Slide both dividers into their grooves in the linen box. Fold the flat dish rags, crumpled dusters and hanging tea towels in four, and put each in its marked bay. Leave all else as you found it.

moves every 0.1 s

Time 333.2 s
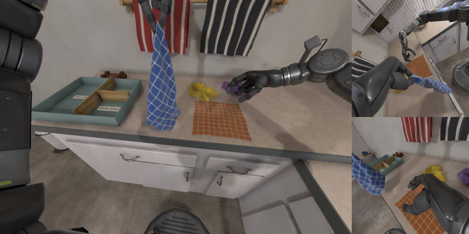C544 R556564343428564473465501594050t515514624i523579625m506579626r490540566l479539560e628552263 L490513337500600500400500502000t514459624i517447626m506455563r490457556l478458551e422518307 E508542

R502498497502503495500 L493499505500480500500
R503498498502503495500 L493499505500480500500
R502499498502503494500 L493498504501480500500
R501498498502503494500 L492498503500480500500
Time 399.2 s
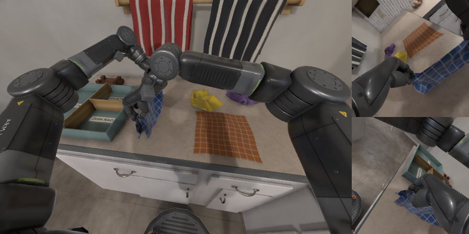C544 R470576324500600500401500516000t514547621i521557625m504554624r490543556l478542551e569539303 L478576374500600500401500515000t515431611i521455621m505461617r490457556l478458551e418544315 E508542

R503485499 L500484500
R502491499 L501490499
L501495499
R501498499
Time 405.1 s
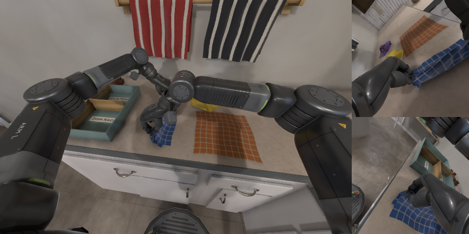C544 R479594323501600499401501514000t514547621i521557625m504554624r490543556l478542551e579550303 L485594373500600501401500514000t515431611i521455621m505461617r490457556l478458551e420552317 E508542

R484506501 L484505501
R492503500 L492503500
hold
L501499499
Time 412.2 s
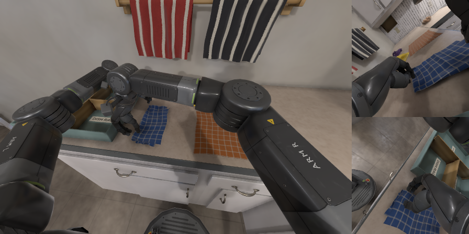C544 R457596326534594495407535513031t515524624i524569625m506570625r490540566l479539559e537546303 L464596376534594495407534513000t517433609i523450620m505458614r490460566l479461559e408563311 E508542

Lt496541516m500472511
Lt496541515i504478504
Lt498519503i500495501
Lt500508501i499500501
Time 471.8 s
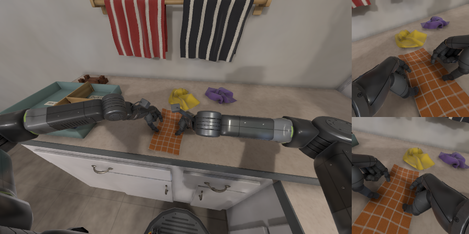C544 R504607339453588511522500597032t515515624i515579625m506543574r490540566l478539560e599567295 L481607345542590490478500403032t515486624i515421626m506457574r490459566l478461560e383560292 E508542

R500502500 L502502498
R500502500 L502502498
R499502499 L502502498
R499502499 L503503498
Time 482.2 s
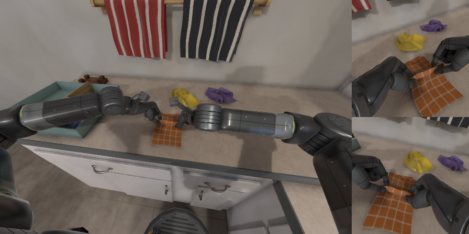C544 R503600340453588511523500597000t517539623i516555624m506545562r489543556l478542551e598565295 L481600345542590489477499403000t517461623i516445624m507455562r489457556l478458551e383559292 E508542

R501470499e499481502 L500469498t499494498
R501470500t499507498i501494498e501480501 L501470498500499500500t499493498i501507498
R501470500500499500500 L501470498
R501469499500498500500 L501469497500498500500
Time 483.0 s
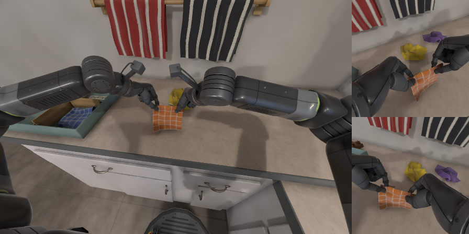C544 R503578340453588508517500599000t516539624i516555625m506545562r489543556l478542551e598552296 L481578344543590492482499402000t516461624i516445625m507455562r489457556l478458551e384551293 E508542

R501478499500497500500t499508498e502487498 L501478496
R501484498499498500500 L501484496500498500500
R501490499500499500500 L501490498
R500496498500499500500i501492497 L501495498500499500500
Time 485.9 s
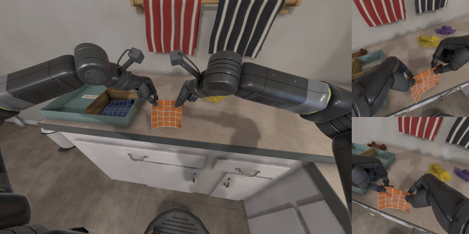C544 R503572340453588506514501599000t516540624i516556625m506545562r489543556l478542551e598548295 L481572343543590493485499401000t516461624i516445625m507455562r489457556l478458551e386547293 E508542

B477543499
B481534500
B487524500
B493513500
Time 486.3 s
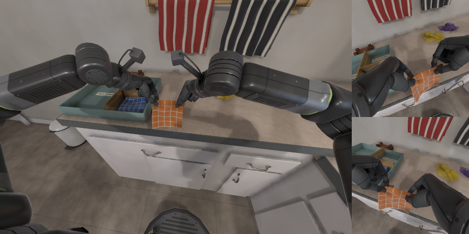C544 R504572340453588506514500599000t516540624i516556625m506545562r489543556l478542551e600548295 L482572343543590493485499401000t516461624i516445625m507455562r489457556l478458551e387547294 E508542

B498506500
B500510500
B500522500
B499534500
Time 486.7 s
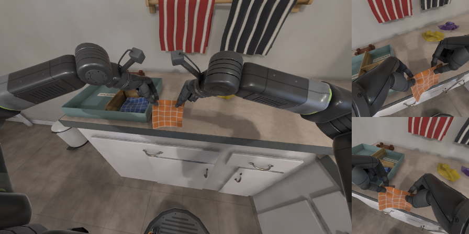C544 R502572340452587506514501599000t516540624i516556625m506545562r489543556l478542551e595548295 L480572343542590493485499401000t516461624i516445625m507455562r489457556l478458551e382547293 E508542

B499544500
B499551500
B499556500
B498556499
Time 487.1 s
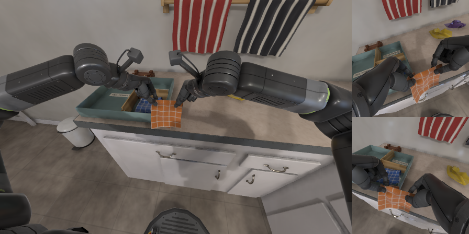C544 R503572340453588506514501599000t516540624i516556625m506545562r489543556l478542551e598548295 L481572343543590493485499401000t516461624i516445625m507455562r489457556l478458551e385547293 E508542

B498554499
B499550500
B499545500
B499536500
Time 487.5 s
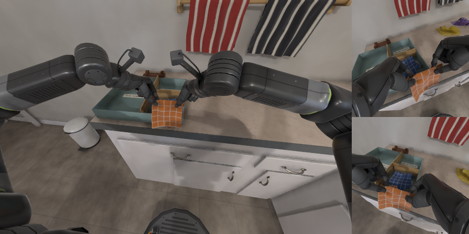C544 R503572340453588506514501599000t516540624i516556625m506545562r489543556l478542551e599548295 L481572343543590493485499401000t516461624i516445625m507455562r489457556l478458551e386547293 E508542

B500525500
B500512500
hold
hold
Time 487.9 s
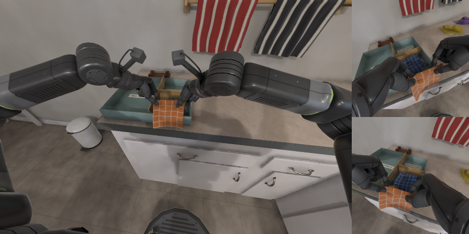C544 R504572340453588506514501599000t516540624i516556625m506545562r489543556l478542551e600548294 L482572343543590493485499401000t516461624i516445625m507455562r489457556l478458551e387547294 E508542

hold
hold
hold
hold
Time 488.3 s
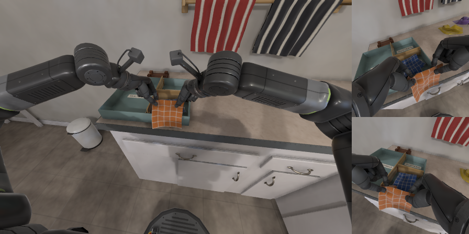C544 R503572340452588506514501599000t516540624i516556625m506545562r489543556l478542551e598548295 L481572343543590493485499401000t516461624i516445625m507455562r489457556l478458551e385547293 E508542

hold
hold
hold
hold
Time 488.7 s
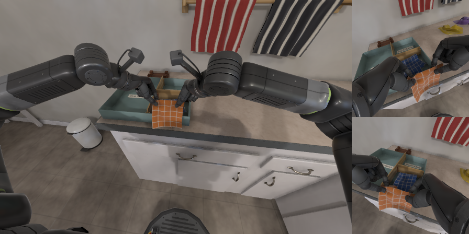C544 R503572340452588506514501599000t516540624i516556625m506545562r489543556l478542551e598548295 L481572343543590493485499401000t516461624i516445625m507455562r489457556l478458551e385547293 E508542

hold
hold
R500502503 L500502503
R500506507499500500500 L500506507499500500500
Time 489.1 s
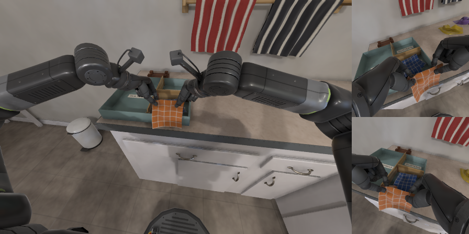C544 R503572340452588506514501599000t516540624i516556625m506545562r489543556l478542551e598548295 L481572343543590493485499401000t516461624i516445625m507455562r489457556l478458551e385547293 E508542

R500511512498500501500 L500511512498499500500
R500513516497499501500 L500513516497499500500
R501515519496499501500 L501515519496499501500
R502515522496500501500 L501516522496499501500
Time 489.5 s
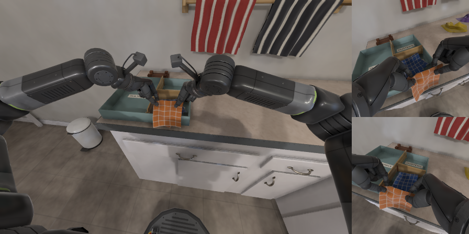C544 R502577346452588502513505599000t516540624i516556625m506545562r489543556l478542551e596552296 L481577349543590490486495401000t516461624i516445625m507455562r489457556l478458551e387549295 E508542

R503515523495500501500 L503515523495500501500
R504515524495500501500 L504514524495500501500
R504513524494500501500 L505513524494500501500
R505513525494501501500 L504513525494500501500
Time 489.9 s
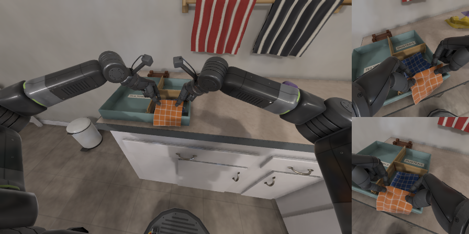C544 R503584356451587496513512598000t516540624i516555625m506545562r489543556l478542551e593556298 L482584359542589483486487402000t516461624i516445625m507455562r489457556l478458551e392551301 E508542

R505510526494500501500e489503505 L504511526494500501500
R505510526495500501500 L504509526495500501500
R505508526495500501500 L505508526495499501500
R505508526495500501500 L505508526495499500500e521501515
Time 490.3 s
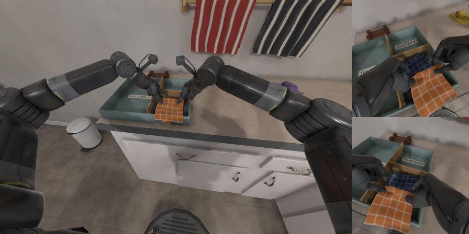C544 R504588366450586489513520597000t516540624i516555625m506545562r489543556l478542551e588557300 L483588369541588476487479403000t516461624i516445625m507455562r489457556l478458551e399553306 E508542

R505506526496501501500 L505506526496500500500e522500514
R504505523497501501500 L504505524498500501500
R503503518 L504502519499500501500
R503503513499500500500 L503503513
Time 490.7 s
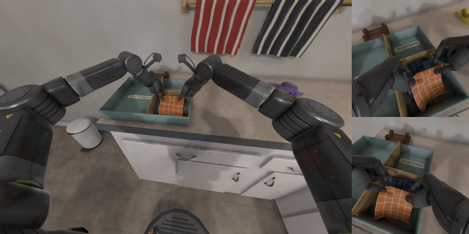C544 R506591375449584485513525596000t516540624i516555625m506545562r489543556l478542551e582559302 L484591378540587471487475404000t516461624i516445625m507455562r489457556l478458551e407553311 E508542

R502501507
R501499502 L501499501500500500500
hold
hold
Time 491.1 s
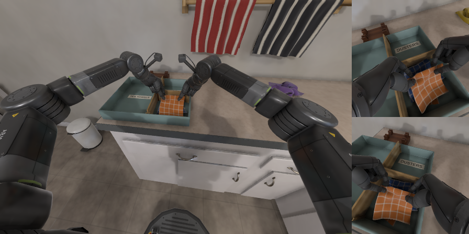C544 R506592377449584484513526596000t516540624i516555625m506545562r489543556l478542551e580559303 L484592380540587471487474404000t516461624i516445625m507455562r489457556l478458551e409554312 E508542

L501499499
Rt499507497i501493498 Lt500492498i501507498
Rt499506498i501495499m500500501 L501499500
R502498500t499505498m500500502r500499501l500500501 L501498500t500493498i501506498m500500501r500500501
Rt499502499i500498499r500498504l501498503 L502498500500499500500t499497499i500502499m500501505l501502502
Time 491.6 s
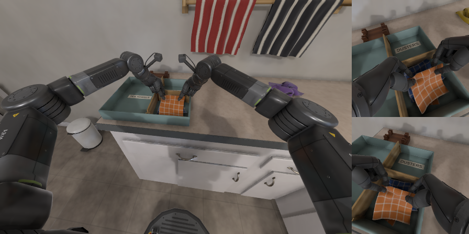C544 R506592377449585484513526596000t516539624i516555625m506545563r489543556l478542551e580559303 L484592380540587471487474404000t516461624i516445625m507455563r489457556l478458551e409554312 E508542

R502498500t499496500i499503500m500497507r500498507l501498506 L502498501t499504500i500496500m500501509r500502505l500501504
R501498501t499494500i499505500m500499506r500498508l501498507 L502498502t499506500i499495500m499501509r500503508l501502505
R501498502t499492501i499507501 L501498502t499508501i499493501
R501498502i499506500m500500502l500499502 L501498502i499494501m500501503r500501505l500500502
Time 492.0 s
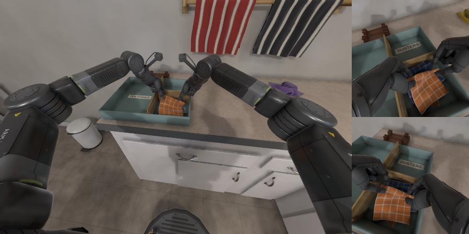C544 R506591378449584484513526596003t515534624i516560625m506544570r490540564l479539558e580559303 L485591382540587471488474404003t515466624i516440625m506456572r490460563l479461556e410554313 E508542

R502497502t500495500i499505500m500500502r500500502l500500501 L501497502t500505500i499495500m500500502l500500502
R502497503t500496500i499504500m500500502 L502497502t500504500i499496500r500500502
R502497503i500503500m500500502 L502496503i500497500l501500502
R501497503t500496500i500504500m500500502 L502496503t500504500i500495500
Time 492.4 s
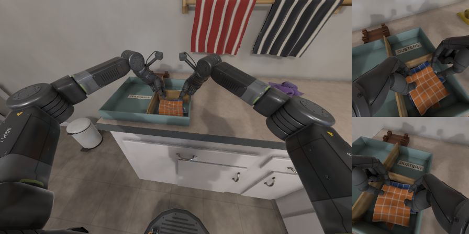C544 R507591380449584484513526596011t515529624i515565625m507544572r490540566l478539559e579558303 L485591383540587471488474404011t515471624i515435625m506456574r490460566l478461558e411553313 E508542

R501496502t500496500i500504500m500500502 L501496503t500504500i500495500l501500501
R501495501t501495500i500505500 L501495501t501505500i500495500l500500501
R501491500501500500500 L501491501501500500500
R501485500502500500500t500498500 L502485500502500499500t500502500
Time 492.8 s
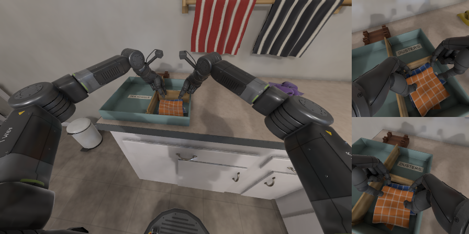C544 R507589381449584484513526596018t515524624i515570625m507544574r490540566l478539559e578557303 L485589384540587471488474404018t515476624i515430625m506456574r490460566l478461559e412553314 E508542

R501479499504500499500 L501480499504500499500
R501476499505500499500 L501476498505500499500
R501476498505500499500 L501476498505500500500
R501479498504500500500 L501479499504500500500
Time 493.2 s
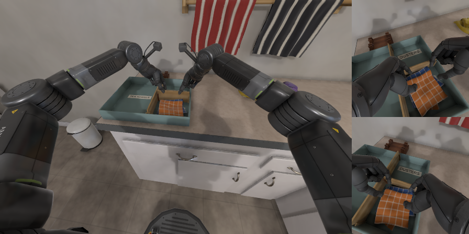C544 R507581381450586489513520597019t515523624i515571625m507544574r490540566l478539559e578554303 L485581385541588476487480403019t515477624i515430625m506456574r490460566l478461559e411550313 E508542

R501485498503500500500 L501486499503500500500e499491498
R501493499 L500492499e499495499
Re500497500
hold
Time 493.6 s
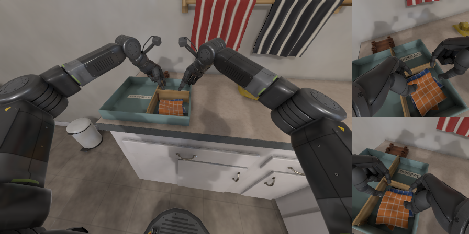C544 R507578381450586491513518598019t515523624i515571625m507544574r490540566l478539559e579552303 L485578384541588479487482402019t515477624i515430625m506456574r490460566l478461559e410547313 E508542

hold
hold
hold
hold
B501498500
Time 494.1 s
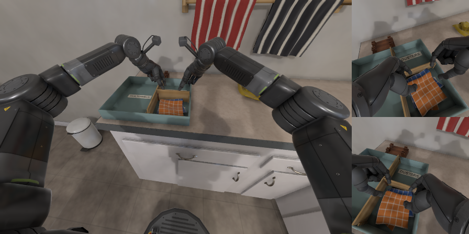C544 R507577381450586491513517598019t515523624i515571625m507544574r490540566l478539559e579551303 L485577384542588479487482402019t515477624i515430625m506456574r490460566l478461559e410547312 E508542

B502492500
B505484500
B508475501
B510467501
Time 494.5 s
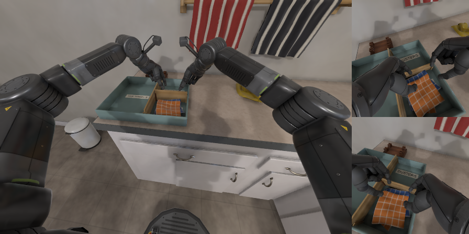C544 R508577381450586491513517598019t515523624i515571625m507544574r490540566l478539559e583551303 L486577385542588479487483402019t515477624i515430625m506456574r490460566l478461559e414547313 E508542

L504499499 B512459501
B515452500
B517446501
B518441501
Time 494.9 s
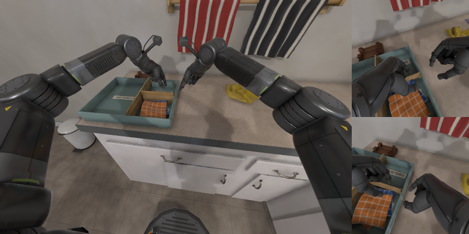C544 R508577381450586491513517598019t515523624i515571625m507544574r490540566l478539559e580551303 L486577384542588479487483402019t515477624i515430625m506456574r490460566l478461559e412547313 E508542

B519438501
B520435501
B521432501
B521432501
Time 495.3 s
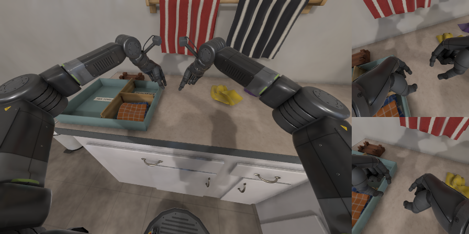C544 R507577381450586491513518598019t515523624i515571625m507544574r490540566l478539559e579551303 L485577384542588479487482402019t515477624i515430625m506456574r490460566l478461559e411547312 E508542

B521432501
B521433501
B520436501
B518441501
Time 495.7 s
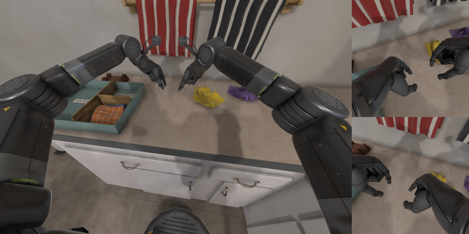C544 R507577381450586491513518598019t515523624i515571625m507544574r490540566l478539559e578551303 L485577384541589479487482402019t515477624i515430625m506456574r490460566l478461559e409547312 E508542

B517445501
B515451501
B513457501
B511465501
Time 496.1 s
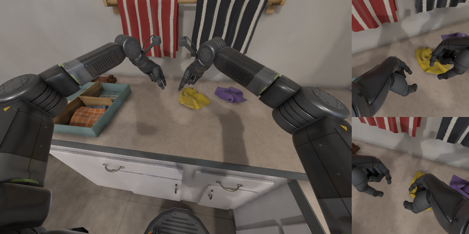C544 R507577381450586491513518598019t515523624i515571625m507544574r490540566l478539559e578551303 L485577384541589479487482402019t515477624i515430625m506456574r490460566l478461559e409547312 E508542

B509473500
B506481500
B503490500
hold
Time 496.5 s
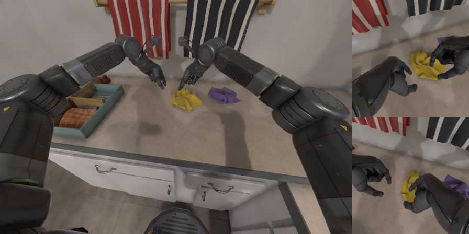C544 R506577381450586491513518598019t515523624i515571625m507544574r490540566l478539559e578551302 L485577384541589479487482402019t515477624i515430625m506456574r490460566l478461559e409547312 E508542

hold
hold
hold
hold
